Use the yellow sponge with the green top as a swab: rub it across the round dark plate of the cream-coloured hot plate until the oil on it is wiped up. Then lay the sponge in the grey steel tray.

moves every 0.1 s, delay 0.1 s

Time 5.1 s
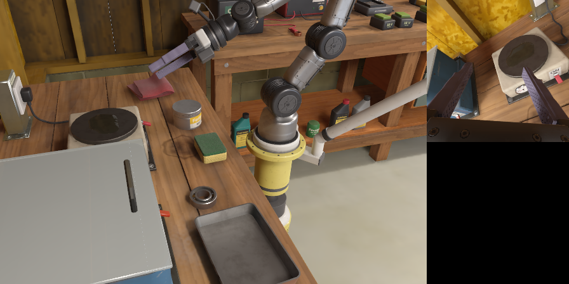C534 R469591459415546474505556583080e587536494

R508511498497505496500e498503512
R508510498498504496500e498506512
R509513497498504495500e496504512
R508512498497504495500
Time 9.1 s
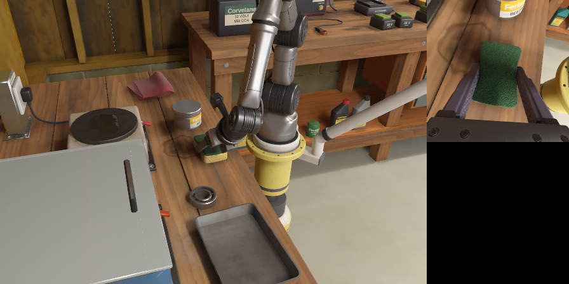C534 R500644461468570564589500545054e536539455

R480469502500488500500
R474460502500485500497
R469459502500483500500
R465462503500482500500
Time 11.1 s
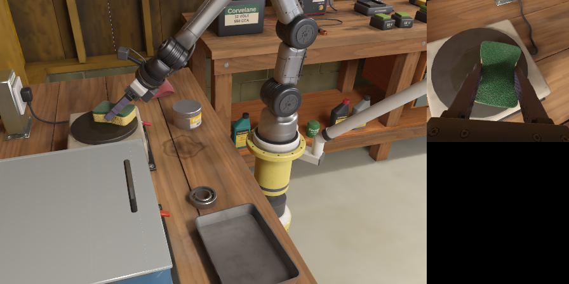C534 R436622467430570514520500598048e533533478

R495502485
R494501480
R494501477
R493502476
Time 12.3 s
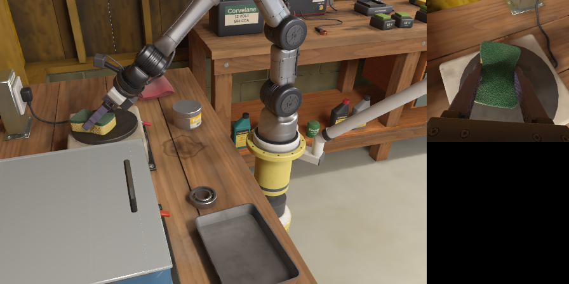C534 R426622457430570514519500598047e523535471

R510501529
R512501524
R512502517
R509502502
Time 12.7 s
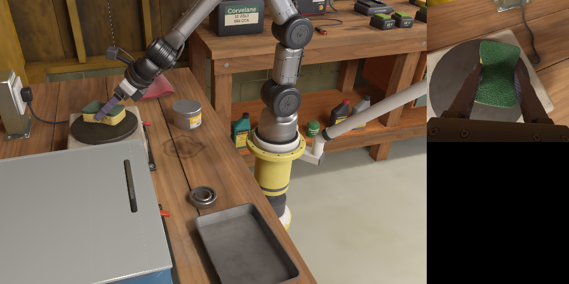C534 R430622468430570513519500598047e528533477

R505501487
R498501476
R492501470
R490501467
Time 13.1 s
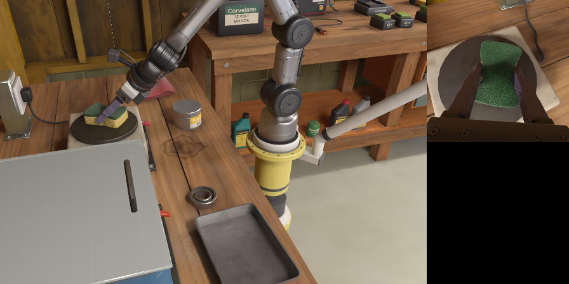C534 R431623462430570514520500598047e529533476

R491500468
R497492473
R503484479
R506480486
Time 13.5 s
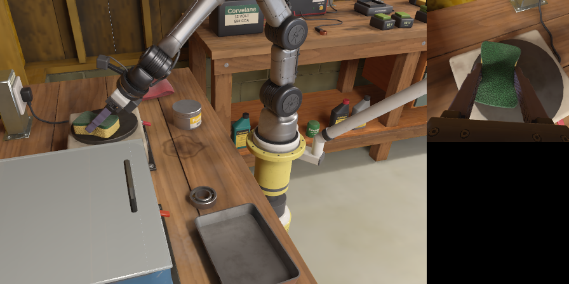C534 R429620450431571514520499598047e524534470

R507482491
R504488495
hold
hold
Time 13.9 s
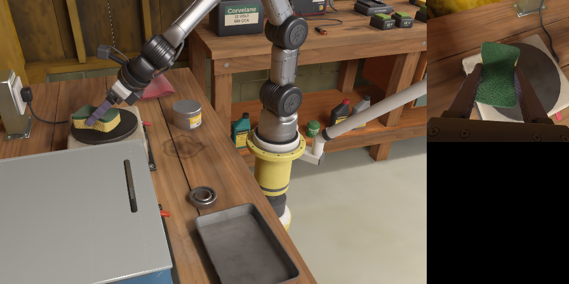C534 R431614447430571514519500598047e528532471

R500500500
R502500499
R509499495500498500500
R518499489500496500500
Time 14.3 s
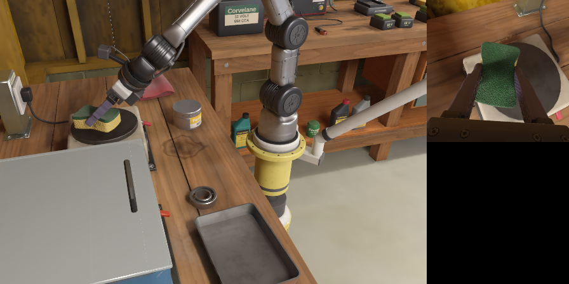C534 R432614446430571514519500598047e528532471

R530498481500494500500
R540498475500492500500
R545498473500491500500
R547498472500491499500
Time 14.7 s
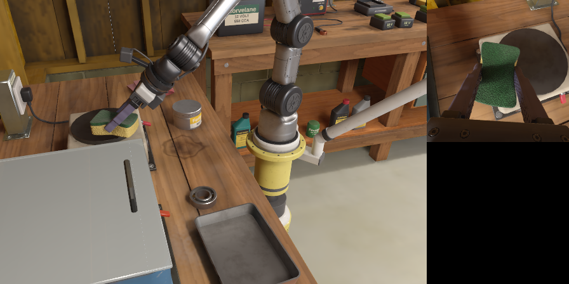C534 R447613437429570506509500600047e537531473

R547498472500491499500
R546498472500490499500
R546499471500490499500
R545500469499490500500
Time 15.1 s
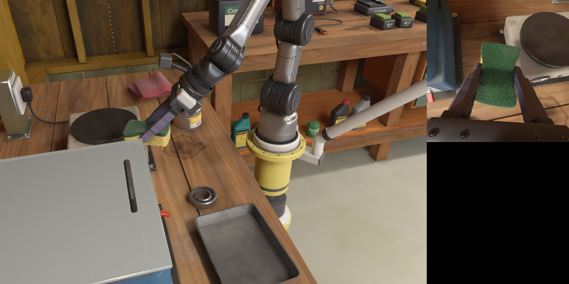C534 R467612425429570496494499600047e546529478

R544502467500490500500
R542502465500490499500
R540504462500490499500
R538506460500490499500
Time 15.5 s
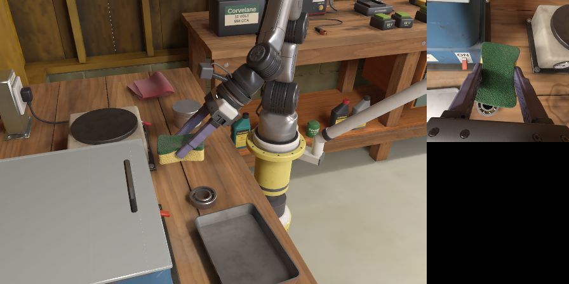C534 R487613410430570485479500598047e548529479

R536509458500490499500
R533510456499491500500
R532510456499491500500
R531511456500490499500
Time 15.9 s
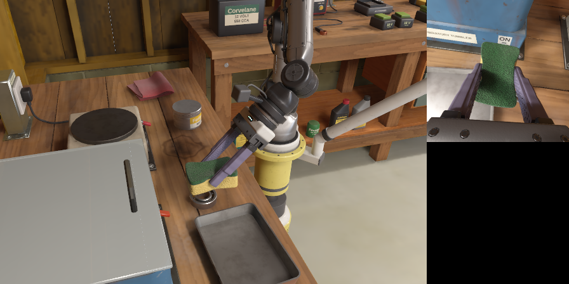C534 R502616392433570476465500594047e548531469

R529515457500489499500
R526520461500490500500
R518529473499494500500
R510537485
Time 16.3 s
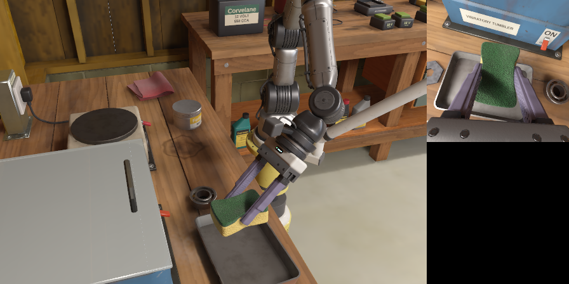C534 R515624374437570467452499588047e551535454

R504539494
R501536499500499500500
R500528500
R500518500
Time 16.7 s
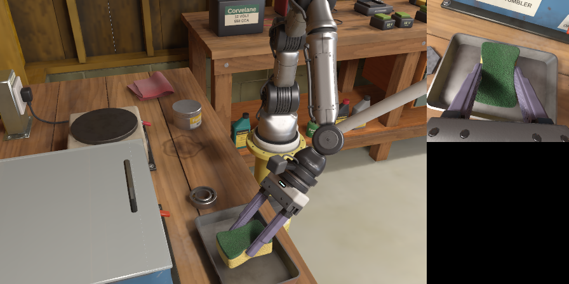C534 R516641371438570466451500587047e552542443

R500508500
hold
hold
R500501501500500500533
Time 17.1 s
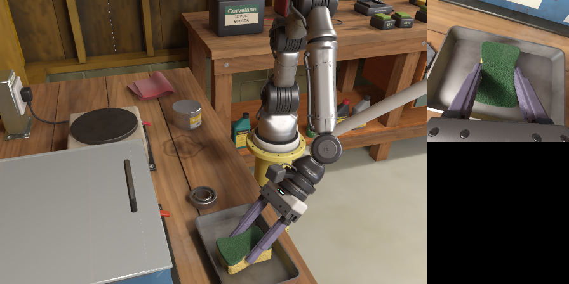C534 R516644371438570465451500587047e552544440

hold
hold
hold
hold
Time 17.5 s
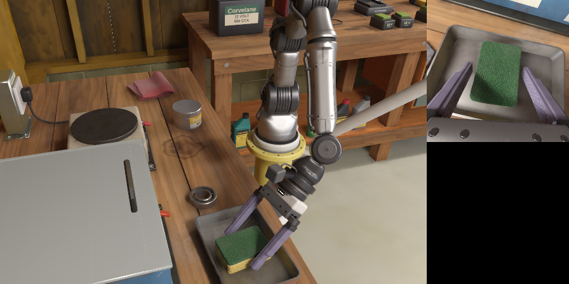C534 R516644372438570465451500587080e552544440

hold
R500499500
R502494501
R505487502
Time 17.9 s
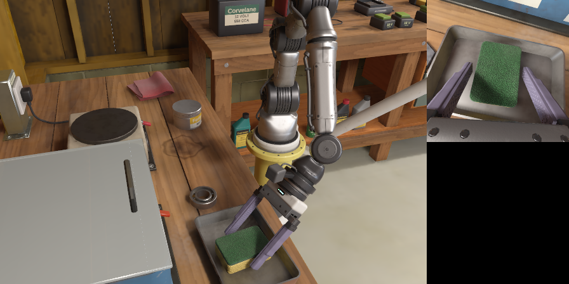C534 R516644372438570465451500587080e552544441

R508477504
R511470506
R512467507
R512468506
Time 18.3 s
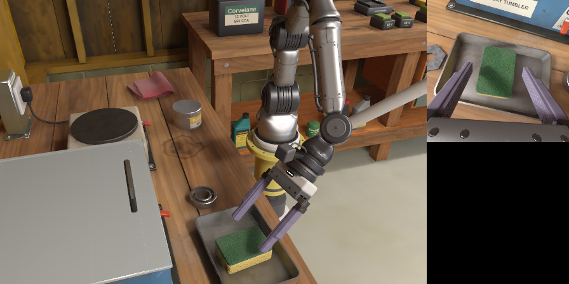C534 R521633374438570465451500587080e553539447

R509475505
R506483504
R502492502
hold
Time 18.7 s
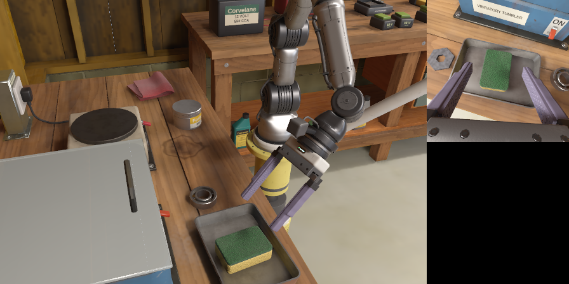C534 R524623376438570465451500587080e554535455

hold
hold
hold
hold
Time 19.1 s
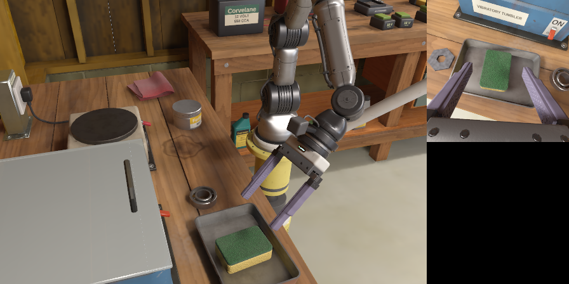C534 R524623376438570465451500587080e554535455

hold
hold
hold
hold
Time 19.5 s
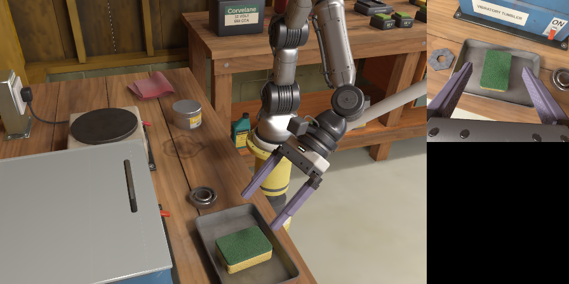C534 R524623376438570465451500587080e554535455

hold
hold
hold
hold
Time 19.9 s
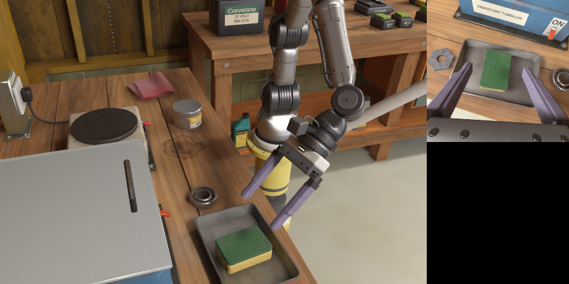C534 R524623376438570465451500587080e554535455

hold
hold
hold
hold
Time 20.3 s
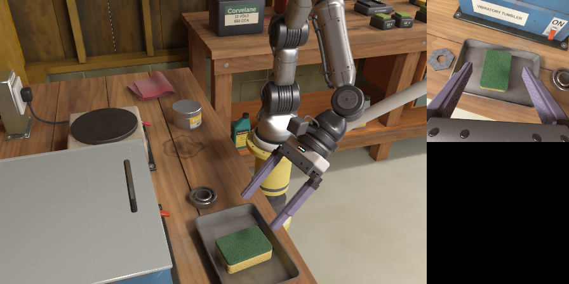C534 R524623376438570465451500587080e554535455

done
